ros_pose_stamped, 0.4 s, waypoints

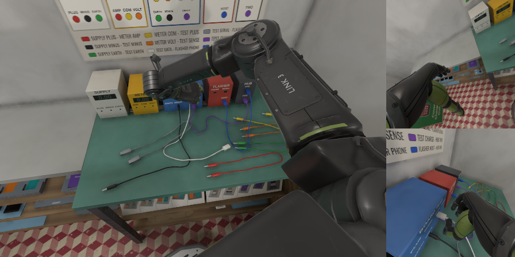R 591 -300 104, 39 -23 -89, -28 -95 12, 14, tips 18 26 106, 17 67 108, 7 44 74, -10 41 65, -21 39 57. L 333 327 258, 0 0 -100, -100 0 0, 96, tips 15 12 123, 21 -106 124, 4 -106 125, -13 -107 122, -28 -104 102. Base. Head -29 49. Camera 91 -36 575, 56 -32 -76, -49 -87 0
right_pose: {position: {x: 0.5910, y: -0.3003, z: 0.1036}, orientation: {x: 0.964, y: -0.123, z: 0.216, w: 0.091}}
right_gripper: {position: 0.0142}
right_thumb: {thumb_x: 0.0176, thumb_y: 0.0264, thumb_z: 0.1065}
right_index: {index_x: 0.0173, index_y: 0.0674, index_z: 0.1079}
right_middle: {middle_x: 0.0066, middle_y: 0.0437, middle_z: 0.0736}
right_ring: {ring_x: -0.0103, ring_y: 0.0407, ring_z: 0.0652}
right_little: {little_x: -0.0213, little_y: 0.0395, little_z: 0.0574}
left_pose: {position: {x: 0.3329, y: 0.3274, z: 0.2578}, orientation: {x: 0.707, y: -0.707, z: 0.000, w: 0.003}}
left_gripper: {position: 0.0960}
left_thumb: {thumb_x: 0.0150, thumb_y: 0.0120, thumb_z: 0.1231}
left_index: {index_x: 0.0211, index_y: -0.1057, index_z: 0.1242}
left_middle: {middle_x: 0.0040, middle_y: -0.1062, middle_z: 0.1253}
left_ring: {ring_x: -0.0125, ring_y: -0.1069, ring_z: 0.1215}
left_little: {little_x: -0.0281, little_y: -0.1044, little_z: 0.1022}
base: {forward: 0.0000, left: 0.0000, turn_left: 0.000}
head: {pan: -0.510, tilt: 0.864}

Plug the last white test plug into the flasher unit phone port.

right_pose: {position: {x: 0.5237, y: -0.2975, z: 0.1060}, orientation: {x: 0.938, y: -0.287, z: 0.187, w: 0.051}}
right_gripper: {position: 0.0138}
right_thumb: {thumb_x: 0.0175, thumb_y: 0.0265, thumb_z: 0.1064}
right_index: {index_x: 0.0170, index_y: 0.0676, index_z: 0.1078}
right_middle: {middle_x: 0.0066, middle_y: 0.0438, middle_z: 0.0738}
right_ring: {ring_x: -0.0103, ring_y: 0.0406, ring_z: 0.0662}
right_little: {little_x: -0.0214, little_y: 0.0395, little_z: 0.0591}
left_pose: {position: {x: 0.3323, y: 0.3273, z: 0.2581}, orientation: {x: 0.707, y: -0.707, z: 0.001, w: 0.002}}
base: {forward: 0.0001, left: 0.0000, turn_left: 0.001}
